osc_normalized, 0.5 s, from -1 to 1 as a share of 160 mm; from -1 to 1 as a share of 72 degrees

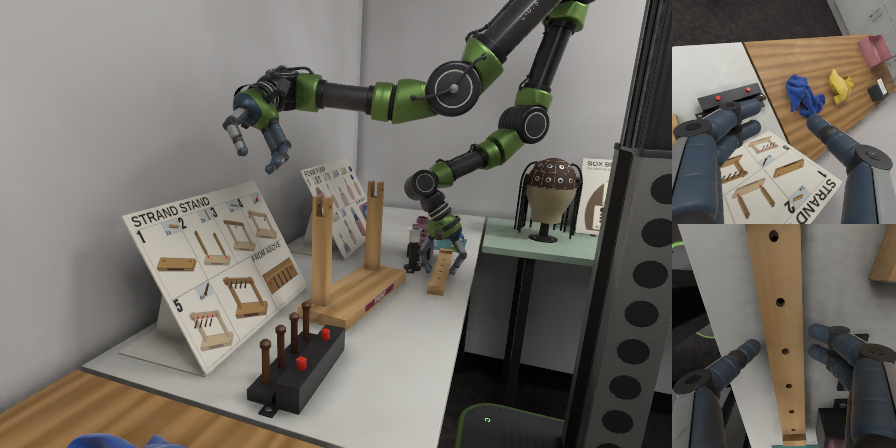R 329 24 32, 0 0 -100, 100 4 0, 47, tips 0 -32 145, 12 32 146, -12 32 146. L 598 524 364, -40 63 -66, 49 76 42, 45, tips 0 32 145, 12 -31 147, -12 -31 147. Base. Camera 210 1177 442, 34 -91 -25, -93 -36 3

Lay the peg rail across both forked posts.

[0.000, -0.004, -0.038, 0.000, 0.000, 0.000, 0.17, 0.000, 0.000, 0.000, 0.000, 0.000, 0.000, 0.000, 0.000, 0.000, 0.001, 0.000, 0.003, 0.000, 0.000, 0.000, 0.27, 0.000, 0.000, 0.000, 0.000, 0.000, 0.000, 0.000, 0.000, 0.000, 0.000, 0.000, 0.000]
